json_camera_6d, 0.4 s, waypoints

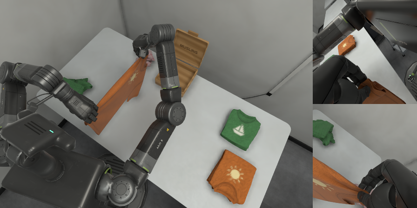R -66 -229 915, 1 40 92, -80 -54 25, 2, tips 17 43 123, 21 59 126, 4 59 125, -12 53 122, -27 55 109. L -283 60 788, 0 41 91, -82 -52 24, 0, tips 14 -46 121, 18 -60 125, 3 -57 124, -12 -54 122, -28 -55 109. Base. Camera 1072, -1 -41 -91
{"right": {"position": [-0.066, -0.229, 0.915], "rotation": [-0.596, 0.739, -0.315, -0.803, -0.542, 0.248], "gripper": 0.002, "thumb": [0.017, 0.043, 0.123], "index": [0.021, 0.059, 0.126], "middle": [0.004, 0.059, 0.125], "ring": [-0.012, 0.053, 0.122], "little": [-0.027, 0.055, 0.109]}, "left": {"position": [-0.283, 0.060, 0.788], "rotation": [-0.572, 0.751, -0.330, -0.820, -0.521, 0.236], "gripper": 0.000, "thumb": [0.014, -0.046, 0.121], "index": [0.018, -0.060, 0.125], "middle": [0.003, -0.057, 0.124], "ring": [-0.012, -0.054, 0.122], "little": [-0.028, -0.055, 0.109]}, "base": [0.000, 0.000, 0.000]}

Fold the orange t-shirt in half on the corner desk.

{"right": {"position": [-0.023, -0.185, 0.942], "rotation": [-0.595, 0.738, -0.318, -0.804, -0.540, 0.250], "gripper": 0.000, "thumb": [0.019, 0.069, 0.109], "index": [0.020, 0.041, 0.118], "middle": [0.005, 0.049, 0.121], "ring": [-0.012, 0.054, 0.122], "little": [-0.027, 0.055, 0.109]}, "left": {"position": [-0.238, 0.105, 0.815], "rotation": [-0.565, 0.758, -0.326, -0.825, -0.513, 0.239], "gripper": 0.000, "thumb": [0.018, -0.068, 0.110], "index": [0.020, -0.041, 0.118], "middle": [0.004, -0.051, 0.121], "ring": [-0.012, -0.054, 0.122], "little": [-0.028, -0.055, 0.109]}, "base": [0.000, 0.000, 0.000]}
